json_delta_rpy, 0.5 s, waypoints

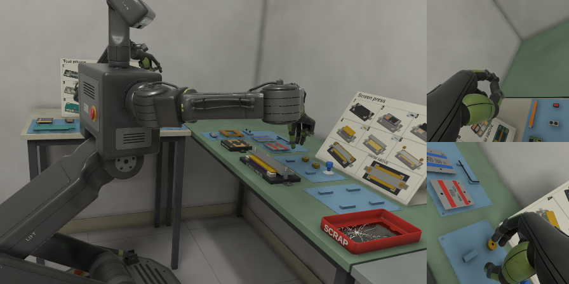R 592 -227 80, 13 -1 -99, 94 32 11, 35, tips 15 22 124, 24 72 125, 6 72 125, -10 40 67, -21 39 60. L 327 468 230, 31 15 -94, -85 -39 -34, 0, tips 33 -78 94, 29 -110 121, 5 -40 64, -10 -37 59, -22 -38 55. Base. Camera -331 -1019 403, 55 78 -28, 83 -55 8

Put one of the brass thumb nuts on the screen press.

{"right": {"position": {"x": 57.5, "y": -0.5, "z": -27.0}, "rotation": {"roll": -0.3, "pitch": 7.0, "yaw": 13.4}, "grip": 0.38, "thumb": {"thumb_x": 0.1, "thumb_y": -0.7, "thumb_z": 0.1}, "index": {"index_x": 0.0, "index_y": 0.5, "index_z": 0.1}, "middle": {"middle_x": 0.0, "middle_y": 0.5, "middle_z": 0.1}, "ring": {"ring_x": -0.1, "ring_y": -0.3, "ring_z": -0.6}, "little": {"little_x": 0.8, "little_y": 0.0, "little_z": -0.4}}, "left": {"position": {"x": 0.7, "y": 0.4, "z": -0.4}, "rotation": {"roll": 0.0, "pitch": -0.1, "yaw": 0.0}, "thumb": {"thumb_x": 0.3, "thumb_y": 0.2, "thumb_z": 0.6}, "index": {"index_x": 0.0, "index_y": 0.2, "index_z": -0.3}, "middle": {"middle_x": 0.0, "middle_y": 0.1, "middle_z": 0.0}, "ring": {"ring_x": 0.0, "ring_y": 0.0, "ring_z": -0.1}, "little": {"little_x": 0.2, "little_y": -0.1, "little_z": 0.0}}, "base": {"forward": 0.1, "left": 0.1, "turn_left": 0.0}}
